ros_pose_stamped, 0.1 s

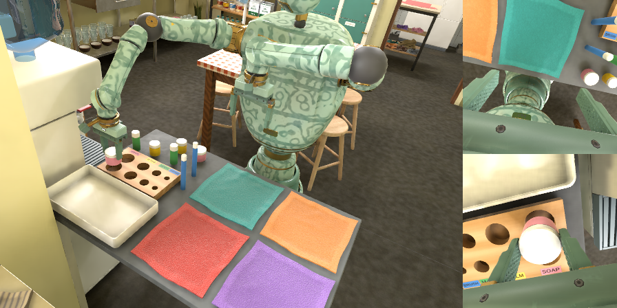R 551 -419 91, 1 0 -100, -1 -100 0, 53. L 349 -14 297, 0 0 -100, 0 -100 0, 110. Base. Camera 1211 352 816, -73 -35 -58, -50 86 11
right_pose: {position: {x: 0.5506, y: -0.4188, z: 0.0910}, orientation: {x: -1.000, y: 0.003, z: -0.003, w: 0.001}}
right_gripper: {position: 0.0530}
left_pose: {position: {x: 0.3485, y: -0.0139, z: 0.2968}, orientation: {x: -1.000, y: 0.000, z: 0.000, w: 0.000}}
left_gripper: {position: 0.1100}
base: {forward: 0.0000, left: 0.0000, turn_left: 0.000}

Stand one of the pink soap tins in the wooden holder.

right_pose: {position: {x: 0.5513, y: -0.4198, z: 0.0841}, orientation: {x: -1.000, y: 0.002, z: -0.005, w: -0.001}}
right_gripper: {position: 0.0492}
left_pose: {position: {x: 0.3485, y: -0.0136, z: 0.2964}, orientation: {x: -1.000, y: 0.000, z: 0.000, w: 0.000}}
